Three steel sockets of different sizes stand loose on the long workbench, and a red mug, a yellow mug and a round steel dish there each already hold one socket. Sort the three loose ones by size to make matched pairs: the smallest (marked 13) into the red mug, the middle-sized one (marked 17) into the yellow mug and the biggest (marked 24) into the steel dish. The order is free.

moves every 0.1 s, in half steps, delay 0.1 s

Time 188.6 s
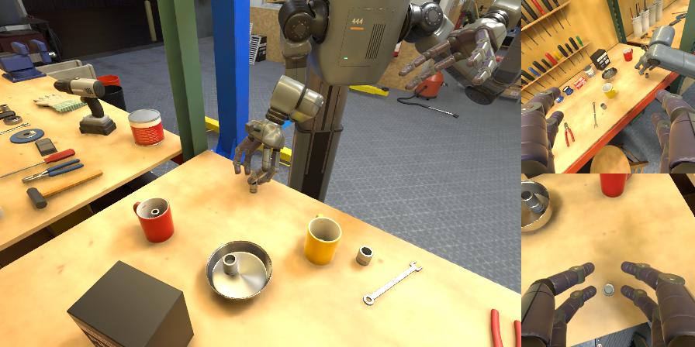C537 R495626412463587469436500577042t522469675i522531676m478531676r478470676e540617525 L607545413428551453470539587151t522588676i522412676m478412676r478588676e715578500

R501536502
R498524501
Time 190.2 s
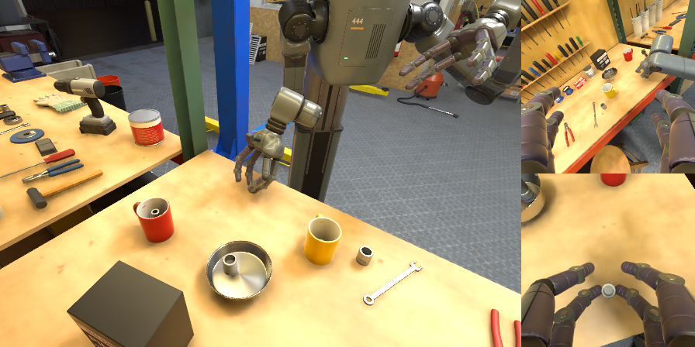C537 R495633412463587469436500577042t522469675i522531676m478520679r478481679e538616530 L607545413428551453470539587151t522588676i522412676m478412676r478588676e715578500

hold
R500488500
R500474500
R500460500
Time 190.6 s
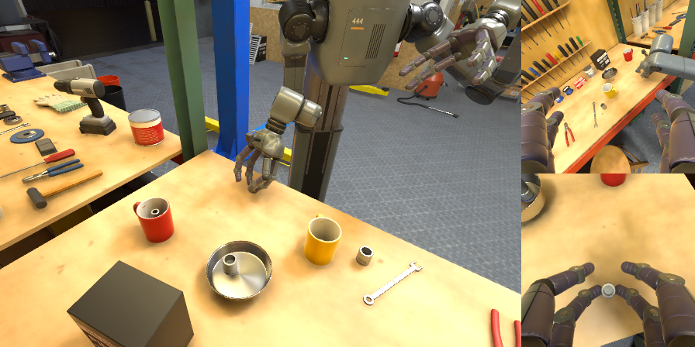C537 R495632412463587469436500577042t522469675i522531676m478520679r478481679e538616530 L607545413428551453470539587151t522588676i522412676m478412676r478588676e715578500

R500454500e492508475
R500456500
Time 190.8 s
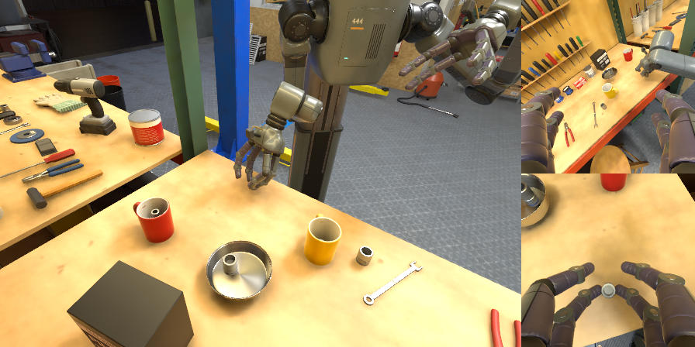C537 R495627412463587468436500577042t522469675i522531676m478520679r478481679e537617526 L607545413428551453470539587151t522588676i522412676m478412676r478588676e715578500

R500466500
R500482500
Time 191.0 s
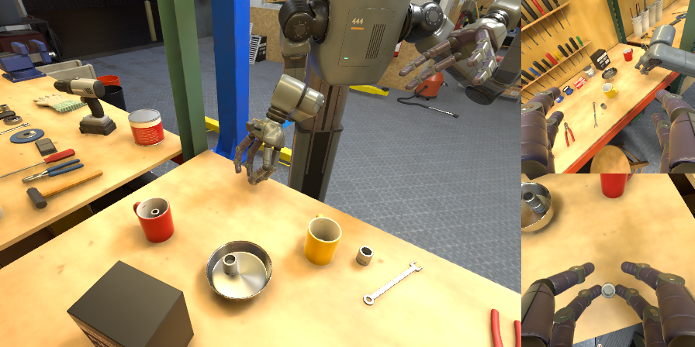C537 R495623412463587468436500577042t522469675i522531676m478520679r478481679e537617525 L607545413428551453470539587151t522588676i522412676m478412676r478588676e715578500

R500494500
R500498500
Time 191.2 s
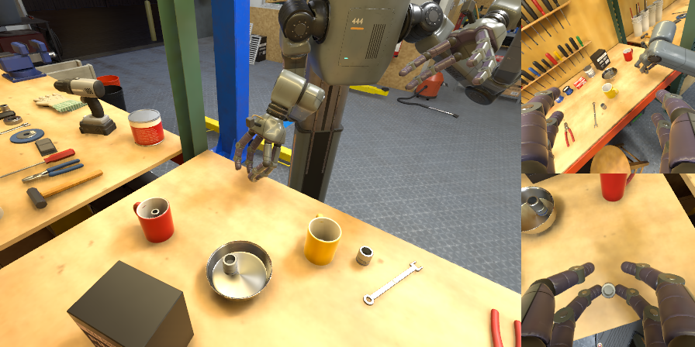C537 R495621412463587468436500577042t522469675i522531676m478520679r478481679e537618523 L607545413428551453470539587151t522588676i522412676m478412676r478588676e715578500

hold
R502496499
R510482487500494500500
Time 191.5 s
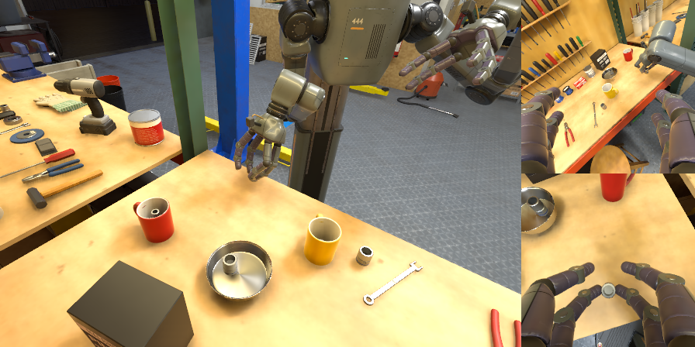C537 R495621412463587469436500577042t522469675i522531676m478520679r478481679e537618523 L607545413428551453470539587151t522588676i522412676m478412676r478588676e715578500

R521466472500486500500
R535452449500476500500e481510435
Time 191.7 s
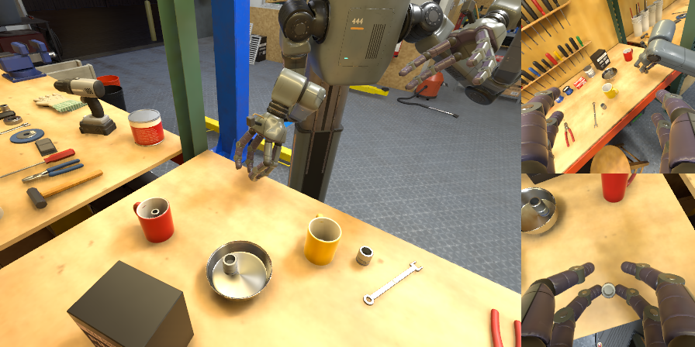C537 R497618410464587467433500574042t522469675i522531676m478520679r478481679e537619519 L607545413428551453470539587151t522588676i522412676m478412676r478588676e715578500

R548444430500466500500e501508412
R557446419500458500500e522502402
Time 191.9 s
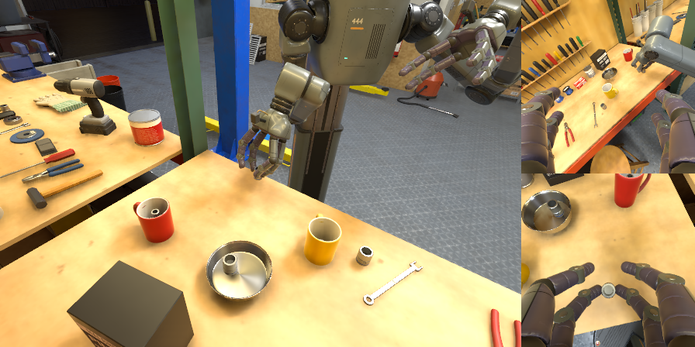C537 R501612404467587464426500567042t522469675i522531676m478520679r478481679e536619509 L607545413428551453470539587151t522588676i522412676m478412676r478588676e715578500

R564454414500454500500e512498406
R565464413500452500500e495494415
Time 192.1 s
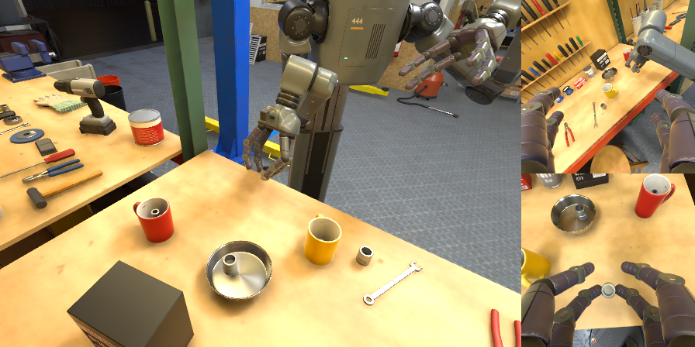C537 R508607394473587459416500554042t522469675i522531676m478520679r478481679e537619499 L607545413428551453470539587151t522588676i522412676m478412676r478588676e715578500

R565472413499452498500e491490421
R564478411499452498500e492486426
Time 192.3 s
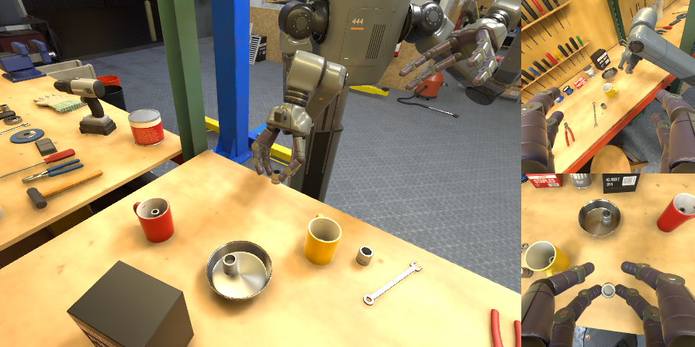C537 R514604387479587456409499542042t522469675i522531676m478520679r478481679e537619494 L608545413428551453470539587151t522588676i522412676m478412676r478588676e715578500

R565484410499452498500e494484429
R568494408499456498500e498482433
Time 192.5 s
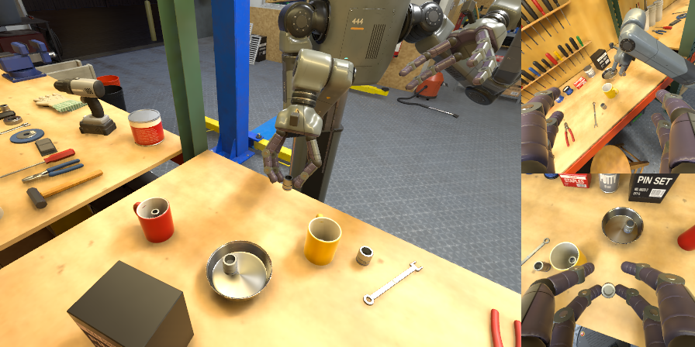C537 R523601375489587453402499521042t522469675i522531676m478520679r478481679e536616481 L607545413428551453470539587151t522588676i522412676m478412676r478588676e715578500

R570502409499460498500e498480439
R560510420499470498500
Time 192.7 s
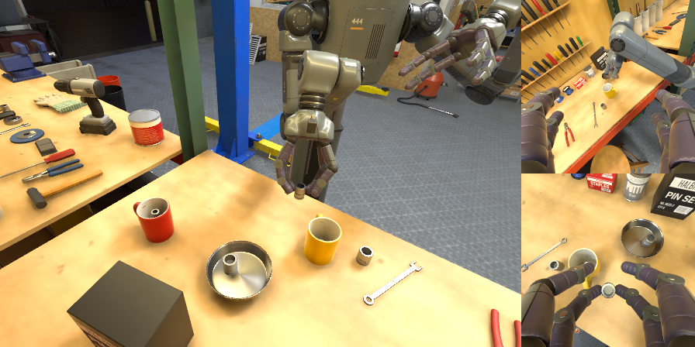C537 R531601365497588452400499505042t522469675i522531676m478520679r478481679e535614474 L607545413428551453470539587151t522588676i522412676m478412676r478588676e715578500

R548518436499480498500
R535520455497490497500
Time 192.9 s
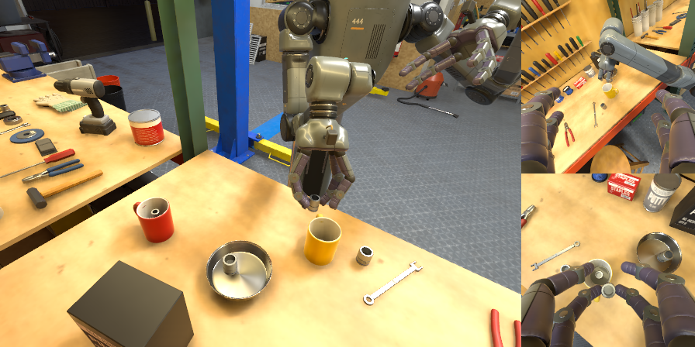C537 R537602356502588452400499495042t522469675i522531676m478520679r478481679e536612470 L607545412428551453470539587151t522588676i522412676m478412676r478588676e715578500

R522518471
R511510485
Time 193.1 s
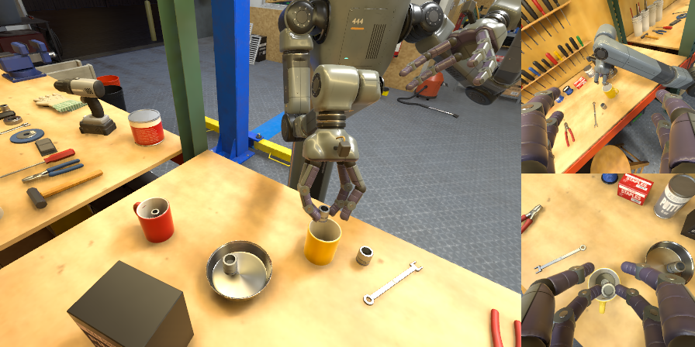C537 R540604352503588452400499492042t522469675i522531676m478520679r478481679e536612469 L607545412428551453470539587151t522588676i522412676m478412676r478588676e715578500

R505504496
hold
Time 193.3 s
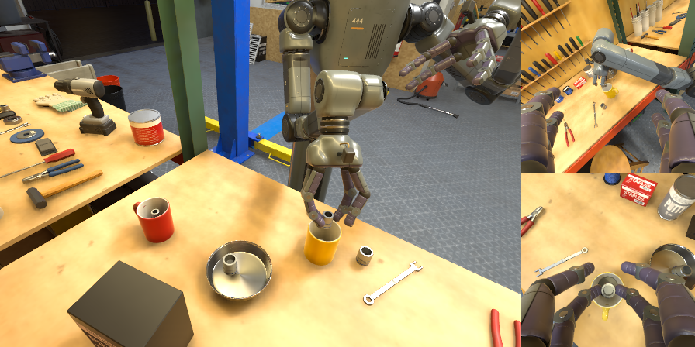C537 R541605350504587451400500492042t522469675i522531676m478520679r478481679e537611468 L607545413428551453470539587151t522588676i522412676m478412676r478588676e715578500

hold
R498512504
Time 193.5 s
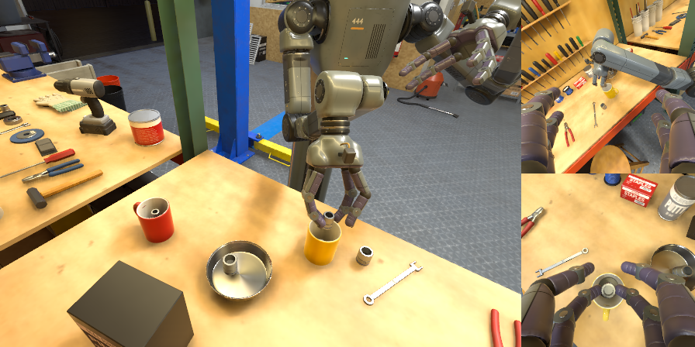C537 R542605350504587451400500492042t522469675i522531676m478520679r478481679e537612468 L607545413428551453470539587151t522588676i522412676m478412676r478588676e715578500

R499526508
R501536507
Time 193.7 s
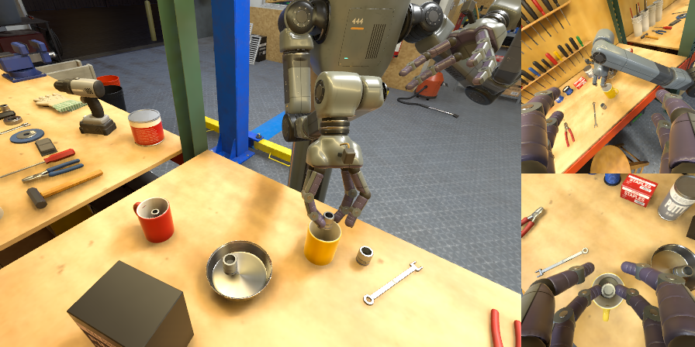C537 R541607351504587451400500492042t522469675i522531676m478520679r478481679e537613471 L607545413428551453470539587151t522588676i522412676m478412676r478588676e715578500

R501536504
R500530503
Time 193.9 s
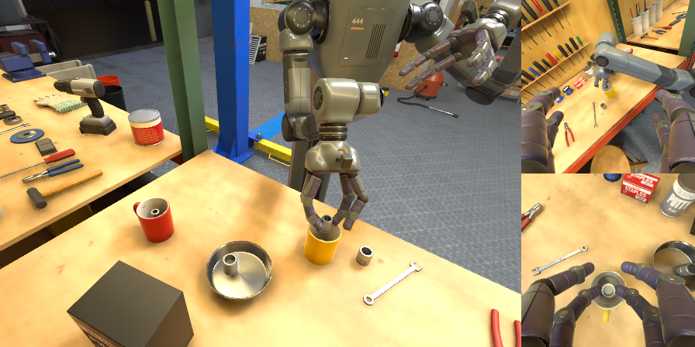C537 R542611351504587451400500492042t522469675i522531676m478520679r478481679e537614473 L607545413428551453470539587151t522588676i522412676m478412676r478588676e715578500

R498524501
hold
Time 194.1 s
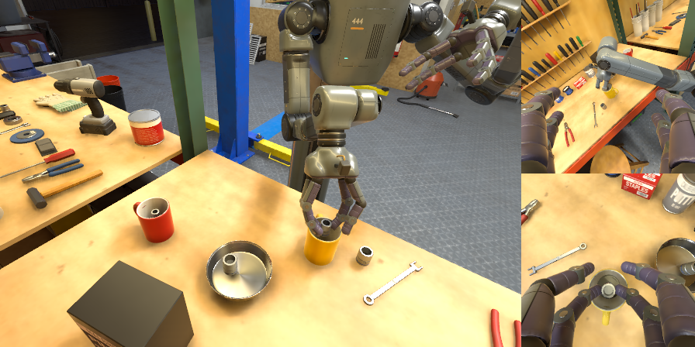C537 R542614352504587451400500492042t522469675i522531676m478520679r478481679e537614475 L607545413428551453470539587151t522588676i522412676m478412676r478588676e715578500

hold
hold
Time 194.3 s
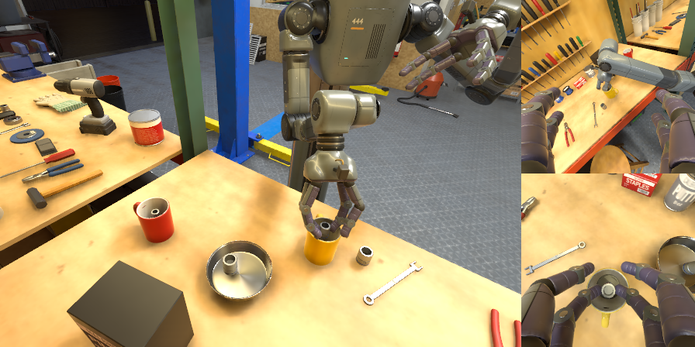C537 R541615352504587451400500492042t522469675i522531676m478520679r478481679e537614475 L607545413428551453470539587151t522588676i522412676m478412676r478588676e715578500

hold
R500500500m500504500r500493500
Rm500505500r500491500
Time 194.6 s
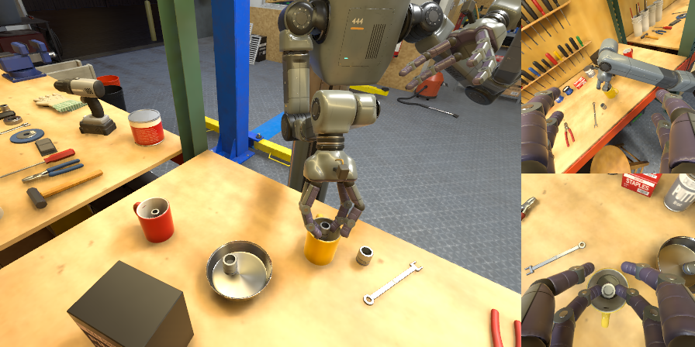C537 R541615352504587451400500492042t522469675i522531676m478520679r478480679e537614475 L607545413428551453470539587151t522588676i522412676m478412676r478588676e715578500

Rm500507500
Rm500503499r500497499
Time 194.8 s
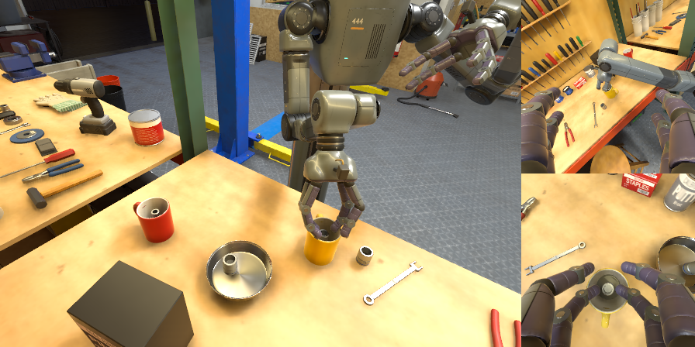C537 R542615352504587451400500492042t522469675i522531676m478523678r478474679e537614475 L607545413428551453470539587151t522588676i522412676m478412676r478588676e715578500

Rr500500499
Rm500500499r500502498
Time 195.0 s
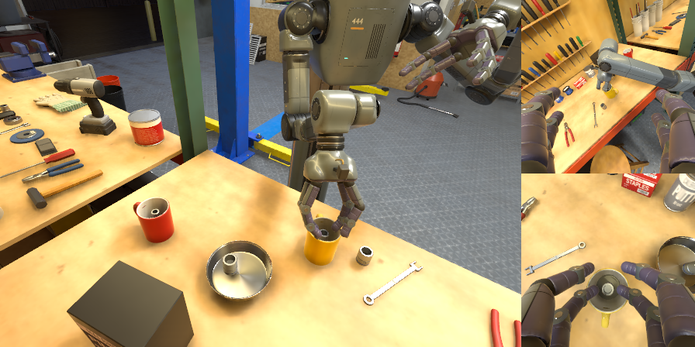C537 R541615352504587451400500492042t522469675i522531676m478523677r478475677e537614475 L607545413428551453470539587151t522588676i522412676m478412676r478588676e715578500

Rm500499499r500502499
Rr500501500
hold
Rm500501500r500500499
hold
Rm500502499r500499499
R500496500t500498500i500502500m500509499r500492499
R500476500t500496500i500504500m500510499r500490500e494496487
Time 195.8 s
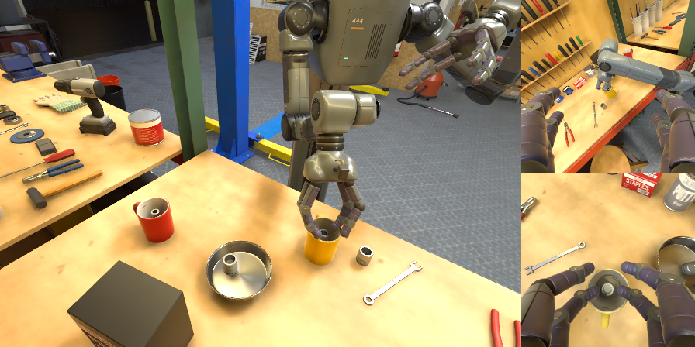C537 R541615352504587451400500492042t522469675i522531676m478524677r478476676e537614475 L607545413428551453470539587151t522588676i522412676m478412676r478588676e715578500

R506452500m500509500
R533446496497506500500
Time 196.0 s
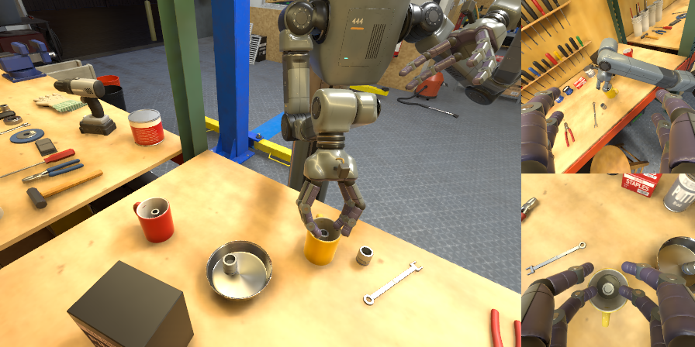C537 R542612352504587451400500492047t522467675i522533676m478532676r478468676e536613472 L607545413428551453470539587151t522588676i522412676m478412676r478588676e715579500

R566458488494512500500
R589498484491516502500
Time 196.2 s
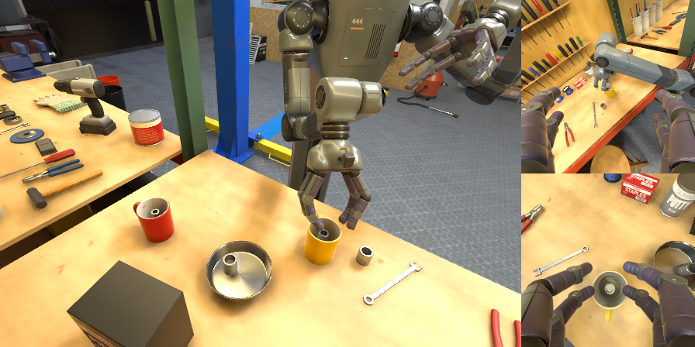C537 R544607351503587450400500494049t522466675i522534676m478534676r478466676e538613471 L607545413428551453470539587151t522588676i522412676m478412676r478588676e715579500

R598540482490518501500e533504520
R585560485490516501500e522508529
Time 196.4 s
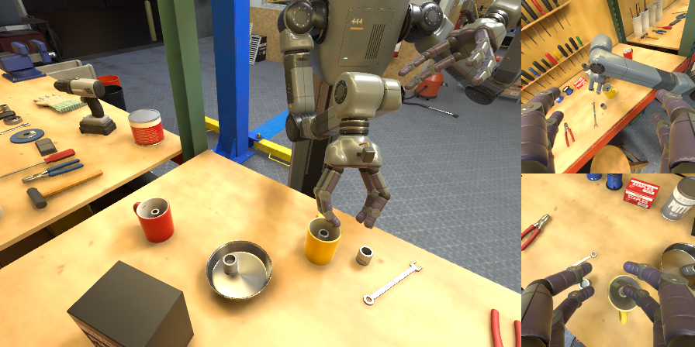C537 R553606349500585448400500500050t522466675i522534676m478535676r478466676e543612470 L607545413428551453470539587151t522588676i522412676m478412676r478588676e715578499

R560562491493512501500
R537554494494506500500
